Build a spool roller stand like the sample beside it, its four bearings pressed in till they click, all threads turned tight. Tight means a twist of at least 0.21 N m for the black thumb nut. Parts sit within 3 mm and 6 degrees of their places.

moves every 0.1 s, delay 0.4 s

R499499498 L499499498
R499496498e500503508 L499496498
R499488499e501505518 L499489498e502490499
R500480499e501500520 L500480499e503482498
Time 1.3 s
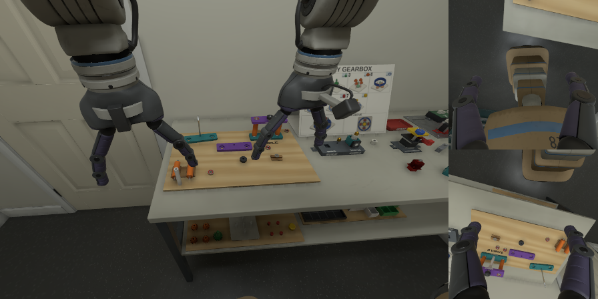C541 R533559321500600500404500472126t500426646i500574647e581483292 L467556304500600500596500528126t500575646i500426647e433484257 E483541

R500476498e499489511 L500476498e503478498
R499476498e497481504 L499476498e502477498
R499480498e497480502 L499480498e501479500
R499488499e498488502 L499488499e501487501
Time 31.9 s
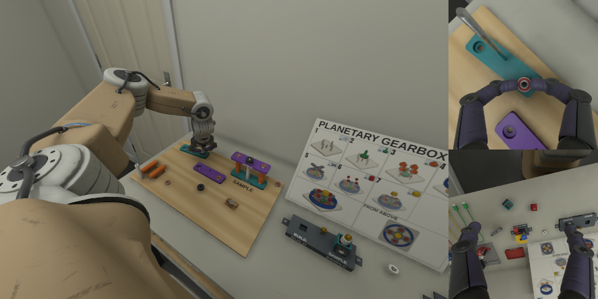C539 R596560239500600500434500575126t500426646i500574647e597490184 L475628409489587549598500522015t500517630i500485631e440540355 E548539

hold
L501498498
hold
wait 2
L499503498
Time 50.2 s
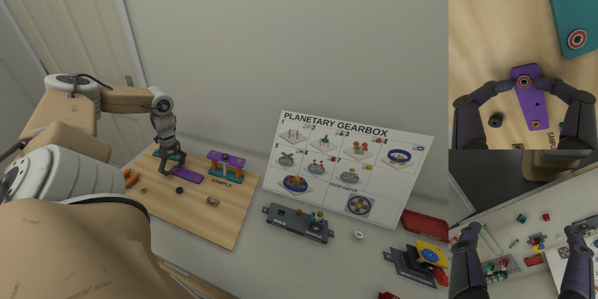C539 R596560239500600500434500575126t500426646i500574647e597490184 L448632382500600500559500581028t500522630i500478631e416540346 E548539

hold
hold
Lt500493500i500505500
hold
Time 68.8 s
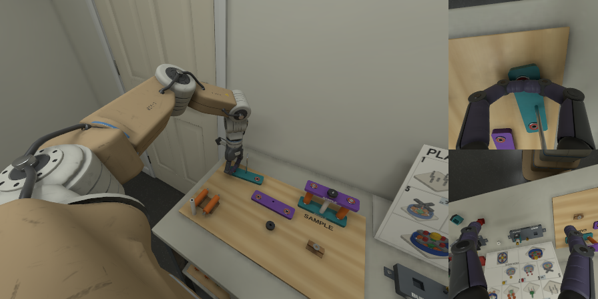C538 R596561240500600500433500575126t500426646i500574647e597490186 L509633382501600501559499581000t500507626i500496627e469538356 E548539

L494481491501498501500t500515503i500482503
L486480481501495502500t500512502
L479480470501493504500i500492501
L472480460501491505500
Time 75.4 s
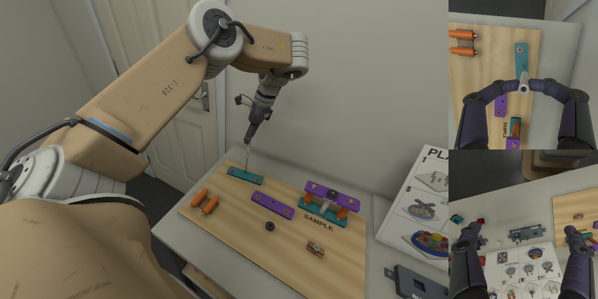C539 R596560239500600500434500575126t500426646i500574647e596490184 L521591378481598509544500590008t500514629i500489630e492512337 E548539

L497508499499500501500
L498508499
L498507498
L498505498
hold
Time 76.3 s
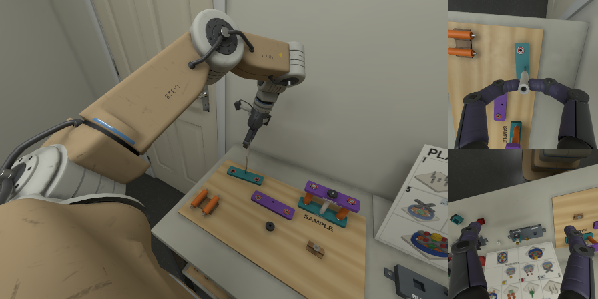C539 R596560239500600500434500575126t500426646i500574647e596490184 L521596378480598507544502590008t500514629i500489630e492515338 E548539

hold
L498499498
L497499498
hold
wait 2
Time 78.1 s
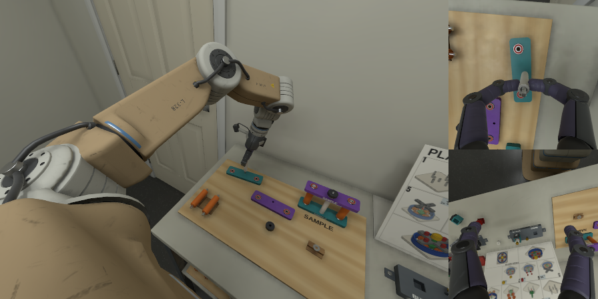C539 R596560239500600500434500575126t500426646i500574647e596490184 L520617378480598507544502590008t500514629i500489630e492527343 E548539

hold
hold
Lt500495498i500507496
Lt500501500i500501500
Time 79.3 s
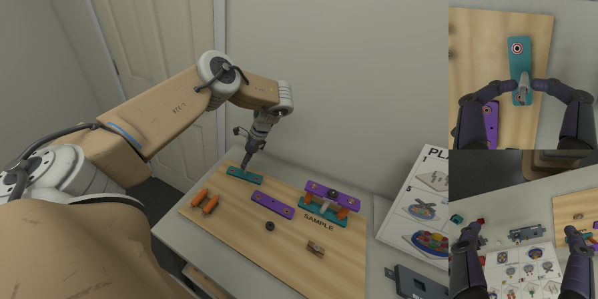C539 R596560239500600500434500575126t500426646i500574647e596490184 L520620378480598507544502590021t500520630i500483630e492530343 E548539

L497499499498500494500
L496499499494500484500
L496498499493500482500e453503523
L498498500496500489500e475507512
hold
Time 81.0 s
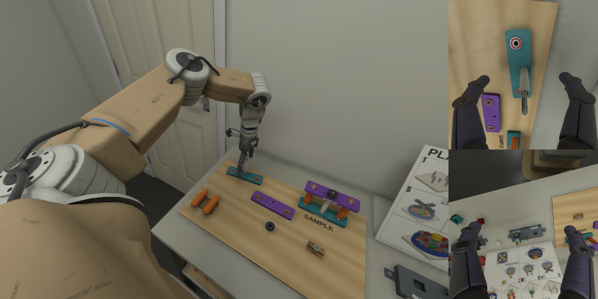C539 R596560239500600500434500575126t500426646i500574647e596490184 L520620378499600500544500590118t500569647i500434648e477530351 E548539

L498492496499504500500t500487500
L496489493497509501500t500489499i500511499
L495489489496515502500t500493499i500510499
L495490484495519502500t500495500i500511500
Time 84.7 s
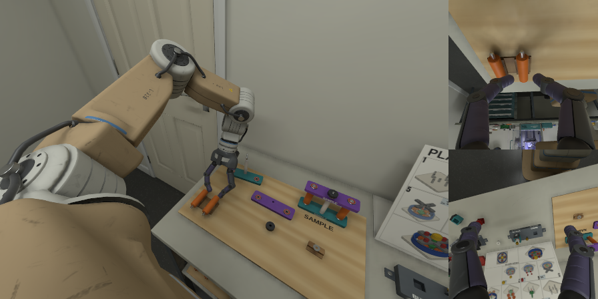C539 R596560239500600500434500575126t500426646i500574647e597490184 L492620346474588460583500445028t500523646i500478646e469526353 E548539

L500513499
L500510498e502512502
L499509498e502513501
L499506499
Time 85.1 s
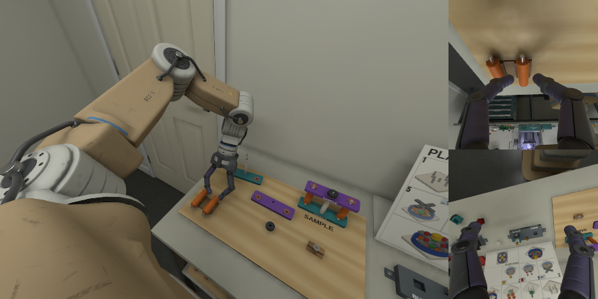C539 R596560239500600500434500575126t500426646i500574647e597490184 L492624346475588461584500446028t500523646i500478646e469528353 E548539

L499504499
L499502499
hold
hold
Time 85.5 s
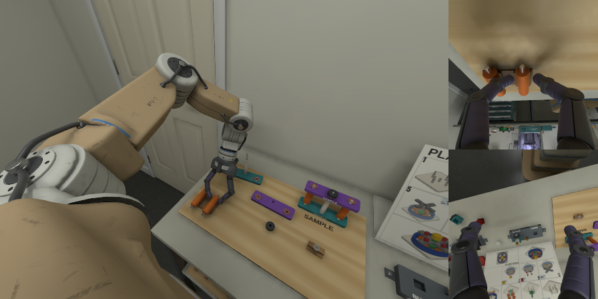C539 R596560239500600500434500575126t500426646i500574647e597490184 L492629346475588461584500446028t500523646i500478646e469533354 E548539

Lt500496500i500504500
hold
Lt500496500i500504500
Lt500496500i500501500
Lt500496500i500499500
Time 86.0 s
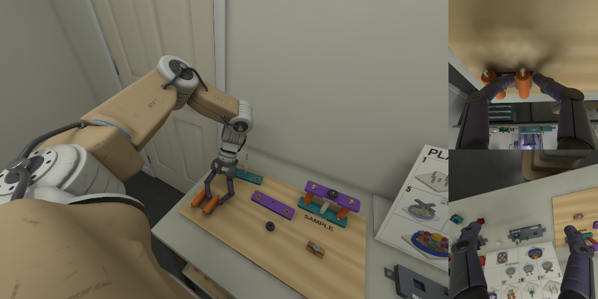C539 R596560239500600500434500575126t500426646i500574647e597490184 L492630346475588461584500446028t500523646i500478646e470534354 E548539

Lt500495498i500508497
Lt500495498i500510497
Lt500494498i500512497
Lt500494498i500512497
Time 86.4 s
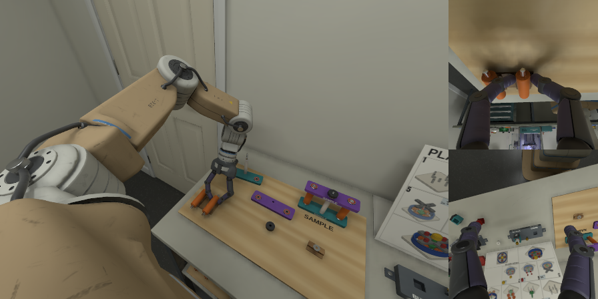C539 R596560239500600500434500575126t500426646i500574647e597490184 L492630346475588461584500446021t500518646i500481646e470534354 E548539

Lt500493497i500512496
Lt500491497i500514495
L500498498t500490496i500515494
L500491498t500490496i500517494
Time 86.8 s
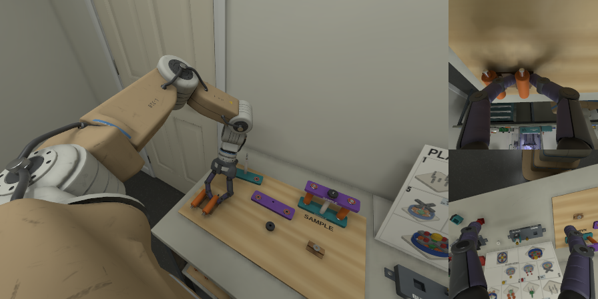C539 R596560239500600500434500575126t500426646i500574647e597490184 L492630346475588461584500446017t500517645i500482646e470534354 E548539

L502484500502500499500t500489496i500518493
L510480504511499495500t500488495i500519492
L518479508521499491500t500487495i500520492
L524479511528498487500t500486494i500521491
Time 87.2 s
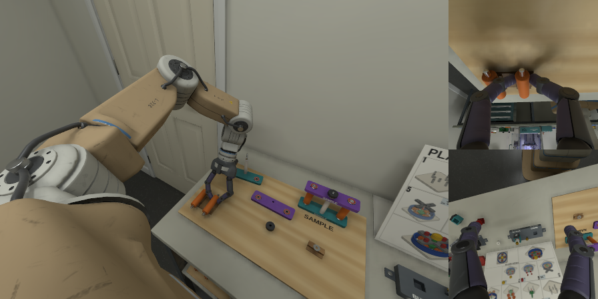C539 R596560239500600500434500575126t500426646i500574647e597490184 L492630346475588461584500446016t500516645i500483646e470534354 E548539

L527482512530498485500i500522491
L528484513530498484500t500485494i500523490
L529485513530498484500t500484493i500524489
L529486513530498483500t500483492i500525488
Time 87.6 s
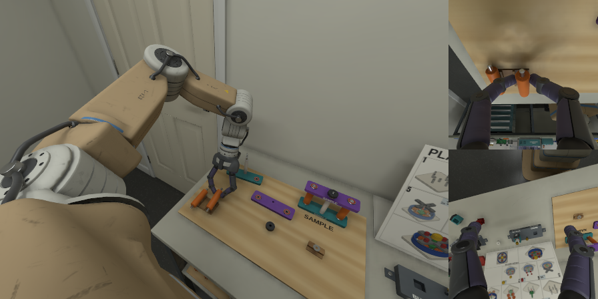C539 R596560239500600500434500575126t500426646i500574647e596490184 L496623348481595475584502446016t500516645i500483646e464527354 E548539

L529488514530499483500t500482492i500526488e525495495
L529489514530499483500i500527487
L529490514530498482500t500481491i500528486
L527492513528499483500t500480491i500529485e560511482
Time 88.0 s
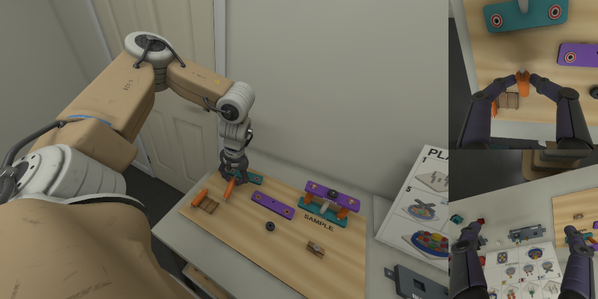C539 R596560239500600500434500575126t500426646i500574647e597490185 L509617355504598518587506451016t500516645i500484646e461522353 E548539

L524494512525500485500t500479490i500530484e566510472
L519497510518500489500i500532484e558512469
L515500507513500492500t500478489i500533482e543512474
L507501504507500496500e524509484
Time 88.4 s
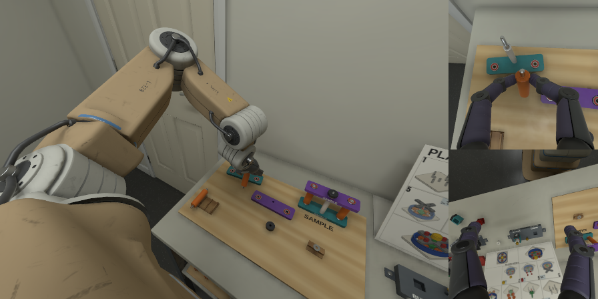C539 R596560239500600500434500575126t500426646i500574647e597490185 L522612363526578557589503455015t500516645i500484646e475522350 E548539

L501500501t500477488i500534481e509505494
Lt500478490i500532483
Lt500481491i500528486
hold
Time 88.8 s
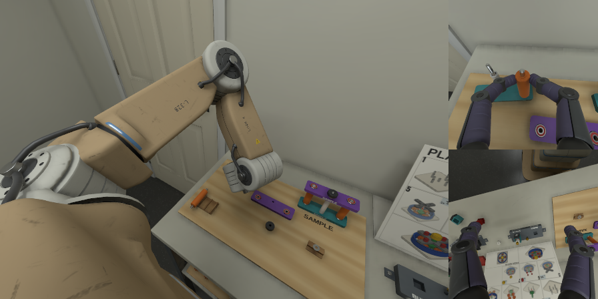C539 R596560239500600500434500575126t500426646i500574647e596490185 L531610368538554575590499456015t500516645i500484646e497526339 E548539

hold
hold
L498498499
hold
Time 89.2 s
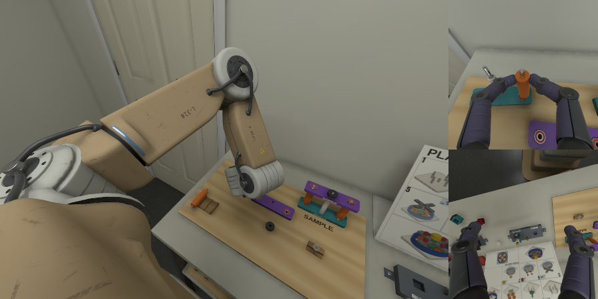C539 R596561239500600500434500575126t500426646i500574647e597490185 L532611368538552576590499456015t500516645i500484646e500527337 E548539

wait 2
L499504499501500500500
L498508500
L498510501501500501500
L498509500
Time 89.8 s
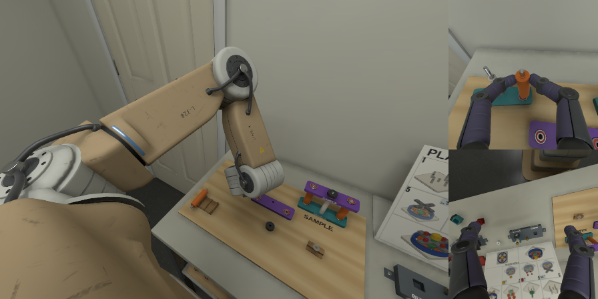C539 R596561239500600500434500575126t500426646i500574647e597490185 L531611368538552576590499456015t500516645i500484646e500527337 E548539

L498509498t500479490i500531483
L498510499t500476487i500537478
L498510499t500472484i500542473
Lt500468481i500546468
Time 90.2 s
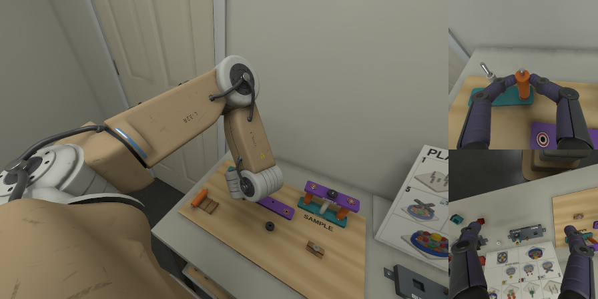C539 R596561239500600500434500575126t500426646i500574647e597490185 L531614369538551577590501455015t500515645i500484646e501530337 E548539

Lt500465478i500549463
Lt500465477i500550461
Li500550460
L498501499t500464476i500551459
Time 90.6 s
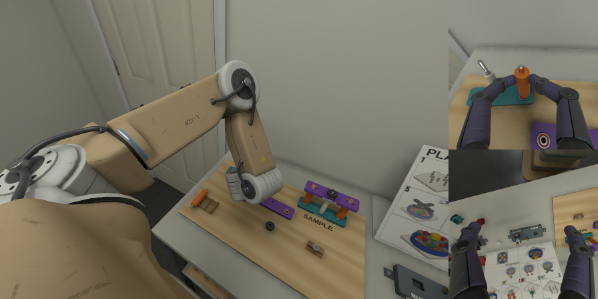C538 R596561239500600500434500575126t500426646i500574647e597490185 L532615370538551577590501455014t500515644i500484645e501532338 E548539

L498497499i500552458
L497495500t500463475i500552457
L497493499
Lt500467479i500549464
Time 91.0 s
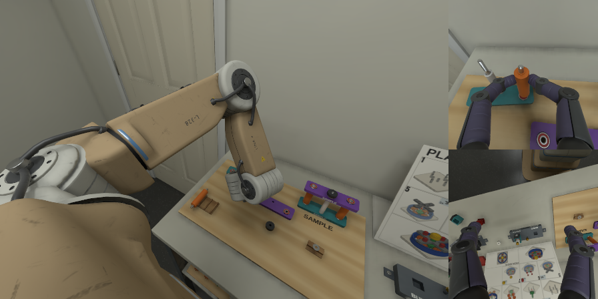C538 R596561239500600500434500575126t500426646i500574647e597490186 L532615370538551577590501456014t500514644i500484645e501532338 E548539

Lt500472484i500543472
L499498499t500477488i500537479
Lt500482492i500529486
Lt500482492
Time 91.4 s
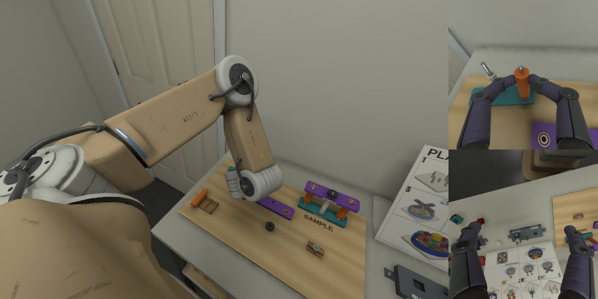C539 R596561239500600500434500575126t500426646i500574647e596490185 L531614369538552577590501456014t500514644i500484645e500530337 E548539

hold
L499500499501500500500
L499501498502500501500
L499502498
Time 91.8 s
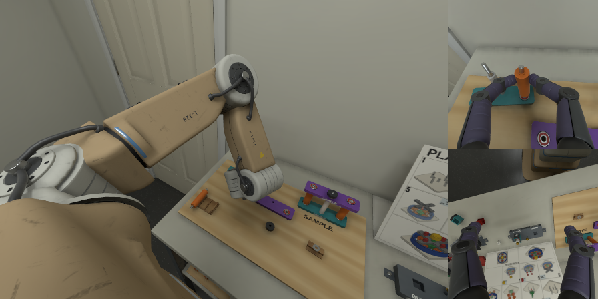C539 R596561239500600500434500575126t500426646i500574647e596490185 L531613369538552577590501456015t500515645i500484646e500530338 E548539

L499503499
L499504499
L499504499
L499504498
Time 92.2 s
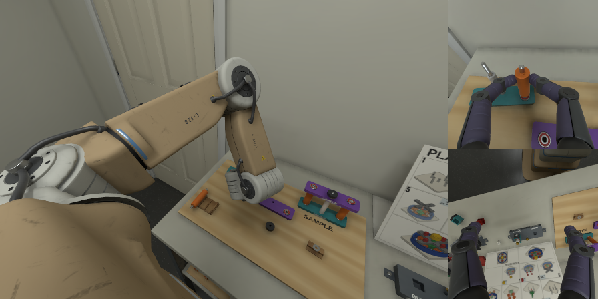C539 R596561239500600500434500575126t500426646i500574647e597490185 L531614369537551578590502456015t500515645i500484646e501531337 E548539

L499504498
L499503499
L499502499
hold
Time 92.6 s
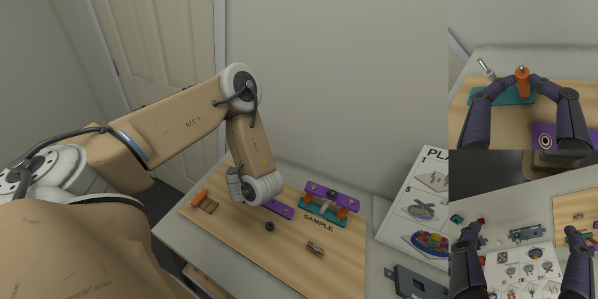C539 R596561239500600500434500575126t500426646i500574647e596490185 L531616369537551578590502456015t500515645i500484646e502533337 E548539

L498500498t500479490i500531484
Lt500475487i500537479
Lt500471484i500541474
Lt500476487i500535480
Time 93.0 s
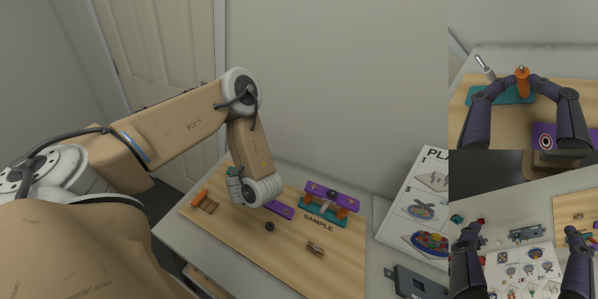C539 R596561239500600500434500575126t500426646i500574647e597490185 L531618369537551578590502456015t500515645i500484646e502535337 E548539

Lt500492497i500513496
Lt500502500i500499500
Lt500504500i500497500
Lt500505500i500495500
Lt500506500i500494500
Lt500505501
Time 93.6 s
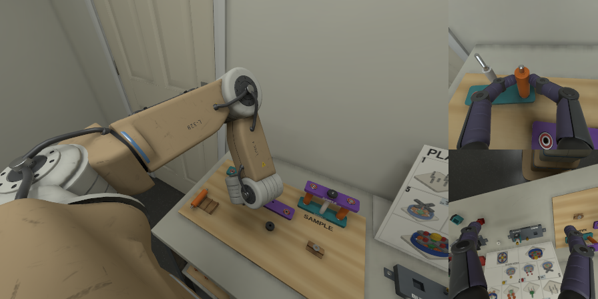C539 R596561239500600500434500575126t500426646i500574647e597490185 L531618369537551578590503456015t500515645i500483646e502535337 E548539

hold
hold
hold
hold
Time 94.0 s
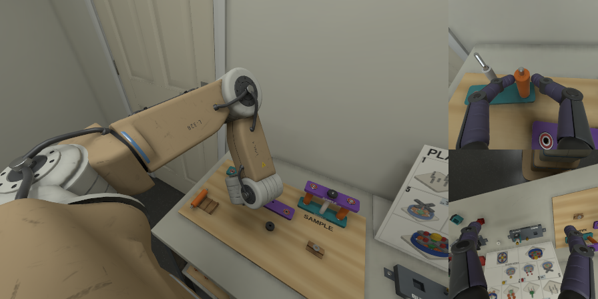C539 R596561239500600500434500575126t500426646i500574647e596490185 L531618369537551578590502456026t500521645i500479646e502535337 E548539

hold
hold
hold
hold
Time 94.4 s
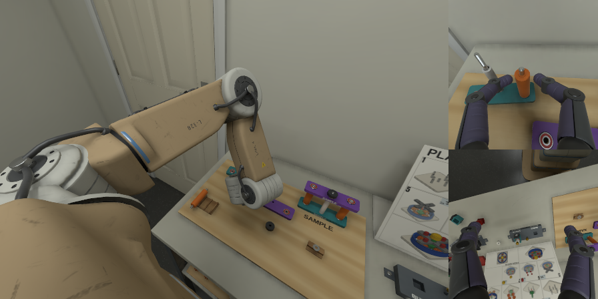C539 R596561239500600500434500575126t500426646i500574647e596490185 L531618369537551578590502456032t500524646i500476646e502535337 E548539

hold
L497495495497499502500
L495492492492499504500
L494489490488500506500
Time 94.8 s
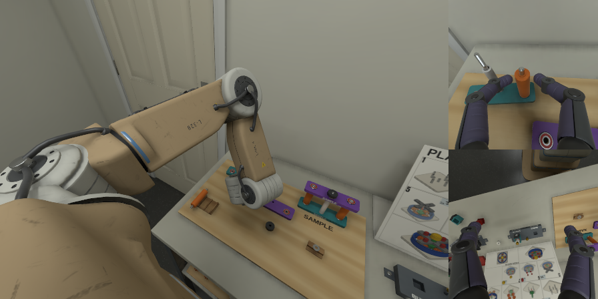C539 R596561239500600500434500575126t500426646i500574647e596490185 L531618369537551578590502456032t500524646i500476646e502535337 E548539

L493487488485500507500
L492486484481500508500
L489485481478500510500e449477520
L481488485479501511500t500495499i500507499e448488519
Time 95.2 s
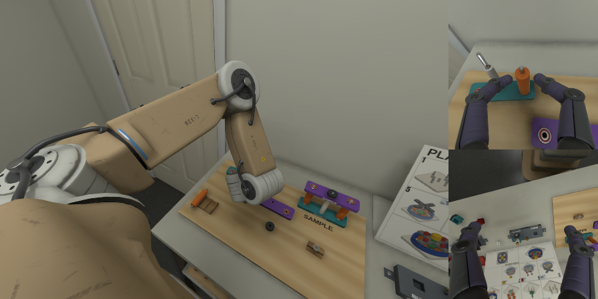C539 R596561239500600500434500575126t500426646i500574647e596490185 L530617368535556575590503456032t500524646i500476646e500531338 E548539

L470492492480501511500t500499500i500502500e446494517
L460497494478502513500t500493498i500510497e442504517
L453502494474502515500t500501501i500498501e444511514
L450506494472502516500t500502501e455511508
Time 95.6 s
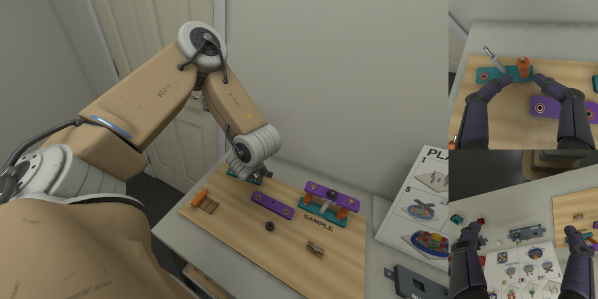C539 R596561239500600500434500575126t500426646i500574647e596490185 L527612361527577558590502456032t500524646i500476646e483518345 E548539

L450508494472502516500
L453509494473502515500
L456510494474502514500
L463509495478501512500
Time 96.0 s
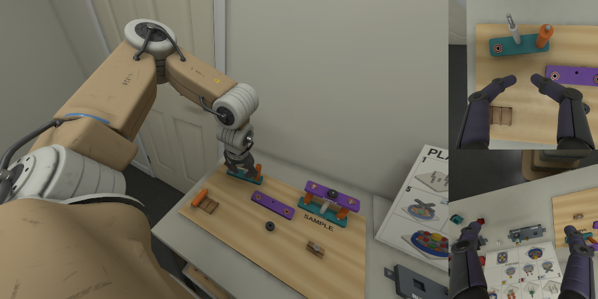C539 R596560239500600500434500575126t500426646i500574647e597490184 L511611357512595530588504452021t500519645i500482645e460518352 E548539

L472508496483501509500
L481508497489501506500
L486508497493501504500
hold
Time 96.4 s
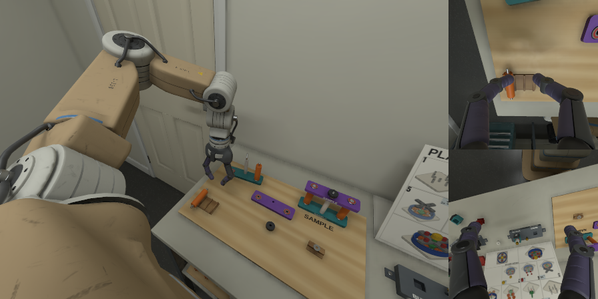C539 R596560239500600500434500575126t500426646i500574647e597490184 L491615354491599491585502447028t500523646i500478647e449523354 E548539

L497500498
hold
L500499499
L500500499
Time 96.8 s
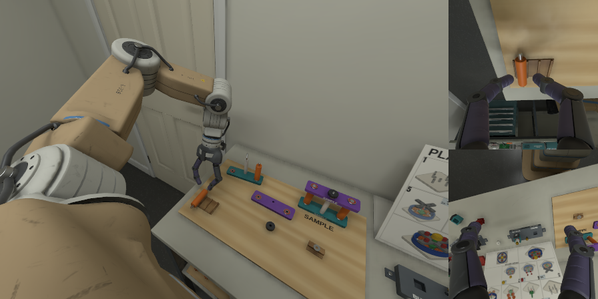C539 R596560239500600500434500575126t500426646i500574647e597490184 L482619353482594472584500446029t500523646i500478647e451526354 E548539

L501506500500499500500
L501512501
L500514500
L500513500500499500500
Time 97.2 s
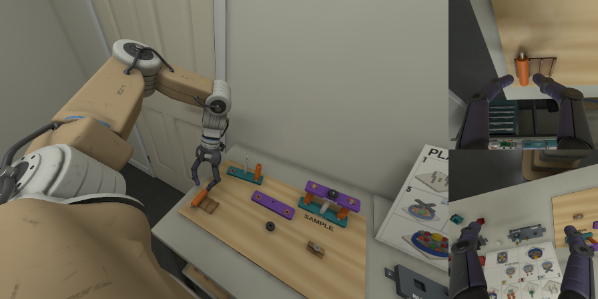C539 R596560239500600500434500575126t500426646i500574647e597490184 L481620353482594472584500446029t500523646i500478647e451526355 E548539

L500511499
L500508499
L500506499
L500504499e502508501
